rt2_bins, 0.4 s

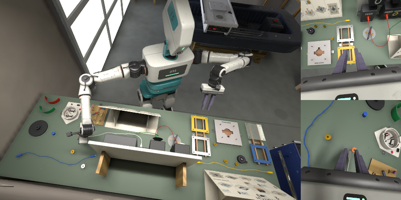R 280 -714 65, -28 -41 -87, -96 20 21, 25. L 426 135 277, 39 -17 -90, -38 -92 1, 25. Base. Camera 738 -411 1112, -48 22 -85, 33 94 6

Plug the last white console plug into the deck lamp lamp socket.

0 127 129 124 128 123 129 211 128 128 128 128 128 128 205 128 128 128
